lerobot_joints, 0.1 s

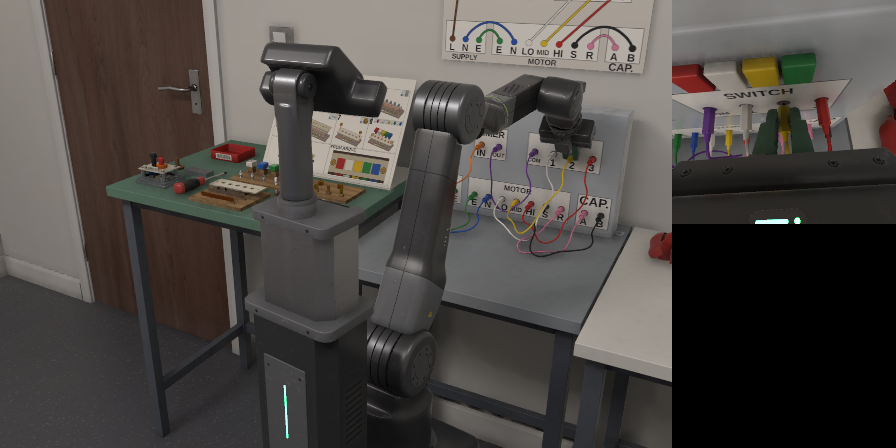R joints -2 29 57 6 50 -8, 742 -27 204, 69 10 -72, 14 -99 0, 12. Torso joints 217. Base. Camera -795 -580 671, 71 59 -38, 63 -78 -2
{"j1.pos": -1.8, "j2.pos": 28.8, "j3.pos": 57.5, "j4.pos": 5.7, "j5.pos": 50.0, "j6.pos": -8.1, "grip.pos": 11, "t1.pos": 217.0, "forward.pos": 0.0, "left.pos": 0.0, "turn_left.pos": 0.0}

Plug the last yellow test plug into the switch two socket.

{"j1.pos": -1.8, "j2.pos": 30.0, "j3.pos": 56.1, "j4.pos": 5.5, "j5.pos": 49.5, "j6.pos": -7.9, "grip.pos": 0, "t1.pos": 217.0, "forward.pos": -0.2, "left.pos": 0.0, "turn_left.pos": 0.0}
